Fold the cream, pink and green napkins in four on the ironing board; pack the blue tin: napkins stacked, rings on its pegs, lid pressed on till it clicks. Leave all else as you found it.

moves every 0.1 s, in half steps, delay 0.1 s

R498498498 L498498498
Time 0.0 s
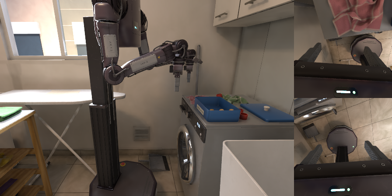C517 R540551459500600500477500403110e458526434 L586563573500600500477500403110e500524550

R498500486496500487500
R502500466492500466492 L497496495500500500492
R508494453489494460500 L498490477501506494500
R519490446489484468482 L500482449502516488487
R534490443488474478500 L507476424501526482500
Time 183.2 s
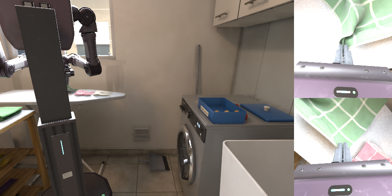C517 R330572572480596519566499575001e410529512 L278572568490597521590518461002e298525470

R512544443476502474500 L492544442471494489500
R513542447480500476500 L493540444477496492500
R514540452489500484500 L495536446487496496500
R516536454 L494534450494498501500
R515534458 L494532454
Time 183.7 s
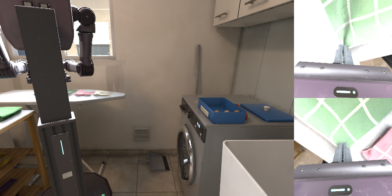C517 R331584558498600500566501575001e401529505 L279584554501600501593499462002e304526469

R514532464 L493528460
R515530472 L493526468
R514528478501500496514 L492524474500500502514
R512520488 L490514484
R513510496501500496527 L490512488497500504526
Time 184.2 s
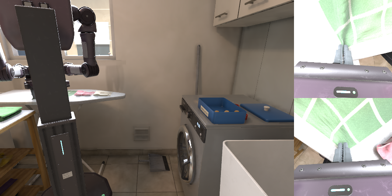C517 R332591548498600501567501575001e408530506 L279591545501600501593499462002e304528461

R511508498 L491510492
R502508498500500498521 L499508496498500502517
hold
R502506500 L505506497
R502504500
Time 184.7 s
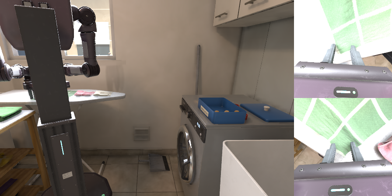C517 R333592548499600501567500574038e409530506 L278592544500600500593500463038e303528461

R502500500 L505500497500500500500
R502482500 L504484499
R502462502502498500500 L504464503500502500500
R502454512506490501500e479498492 L500452512503514505500
R502456523510480504500 L499456520505528509500
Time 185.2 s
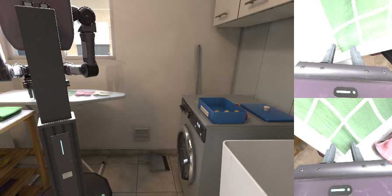C517 R333588548500600501566500575038e407530503 L278588544500600500593500462038e305528461

R503460533513474504500 L495460530506538511500
R504462537515470505500 L494462537508542513500
R506462539517470505500 L493462539510542514500
R506462539517470507500 L494462537510544514500
R504462539515470507500 L494462537510544514500
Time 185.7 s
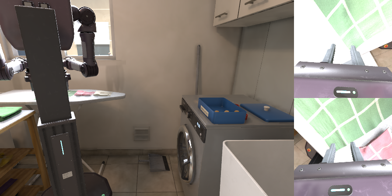C517 R334577557494599513547492588038e408530506 L276578553490599508574513434038e301527464

R504462537515470505500 L494462537508544512500
R502462537515470505500 L494462537508544512500
R504462539515470507500 L496462538510542514500
R504462537517470507500 L496462538510542514500
R504462537517470505500e522496528 L496460538508544513500
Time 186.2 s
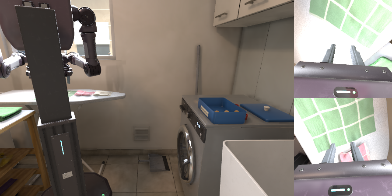C517 R334567568483596524520480596038e410529511 L274568563484596522538527411038e293524468

R504462537515470505500e515496519 L496460538508544513500
R503464533515472507500e511496516 L496464534508540512500
R503476519510482504500e508498513 L497478520505524507500
Re501498508
hold
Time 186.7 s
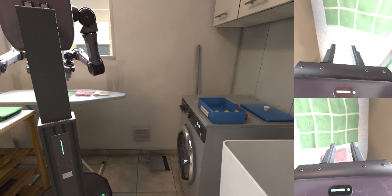C517 R335558577472591531497467595038e415529516 L273559573483593534501535406038e285520472

R500498498 L501498496
hold
R500504498498500498500 L502504498498500498500
R504534499489500490500e471502491 L506534501489502494500
R506566499481502483500e451502492 L510564504477504490500
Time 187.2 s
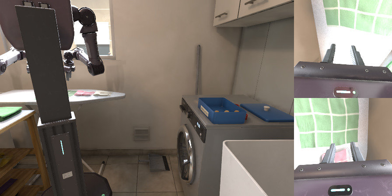C517 R335559577472591530497468595038e414528516 L273559573484593534501534406038e285520473

R507580497475502478500e446498505 L512578504471504489500
R506580499475500478500 L512580504471504489500
R507576495475500478500 L512576504472504487500
R509572493477502478500 L512572502474504487500
R507558495482500485500 L511560498481502493500
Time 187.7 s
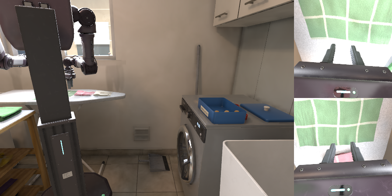C517 R336579577491599509493490599038e402528517 L275580575496599510500510400038e286513487

R505546497491500490500 L505546495488500496500
R505534497497500495500 L503532494
R504526499500500500494 L501524494500500500494
R500514498500502502500 L501514494
R500504498500504500486 L501506496500498500486
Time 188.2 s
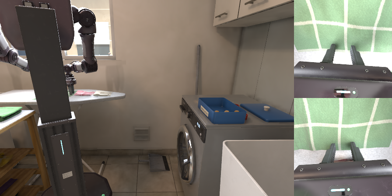C517 R337592577500600500493500600038e401526524 L276592575500600500499500400038e287506495

hold
R500504498500502500490 L501506496500496500490
R500504500500504500490 L501506494500496500490
R500504498500504500490 L501508494500496500490
R500504498502502500490 L501508496498496500490
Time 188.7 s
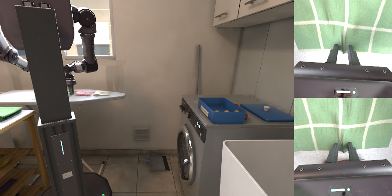C517 R337592577500600500496500600024e401525525 L276592575500600500501500400024e287505496

R500506498502502500490 L501508494498496500500
R502506500500504500493 L503508494500496500493
R502506500500504500493 L501508494500498500493
R502506500500502500493 L501508494500498500493
L503508494498498500495
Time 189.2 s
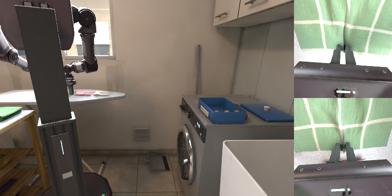C517 R337592577500600501499499600016e401525525 L276592575499600500504500400006e287505496

R502506498500500500491
R503506496500500500495
hold
hold
hold
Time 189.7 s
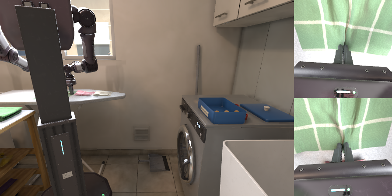C517 R337592577500600500499500600006e401525525 L276592575499600500505500400002e287505496

hold
hold
hold
R501482496 L503486492500502498500
R503458496502498500500 L503460494502504500500
R502436498511496506500 L500436498510504504500
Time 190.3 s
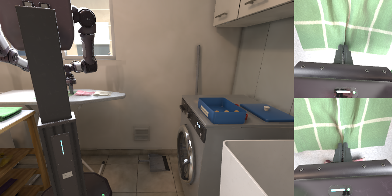C517 R337590577500600500498500600002e400526523 L276590575500600500504500400002e287506495

R503428494520498514500 L501426494519504507500
R503422494528498517500 L501422492527504511500
R504420499529498519500 L501418496529502511500
R501422506529498519500 L501422504529504511500
R498428514529498519500 L500426514528504513500
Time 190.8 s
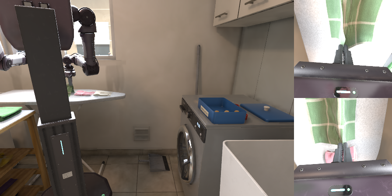C517 R338569577486597522498478597002e406529514 L276570575491597521500521402002e286515483

R496436526526498513500 L497436528520506515500
R496444538523500506500 L495444542509508518500
R495454556518502501500 L492454558501512518500
R493464566517502497500 L493464568497512520500
R492478558515502492500 L492478559499512520500
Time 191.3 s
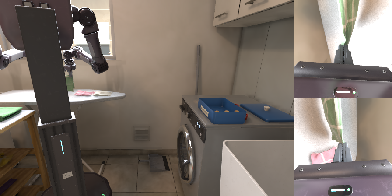C517 R336554588479588542500457590002e419526524 L275555586479592532487530405002e282512484

R495494540516504490500 L493494539502512514500
R497516504514506490500 L496518501512510502500
R499538471512506488500 L499538471522510490500
R499552455512506488500 L500554451526506480500
R500556453510506489500 L500556449524502476500
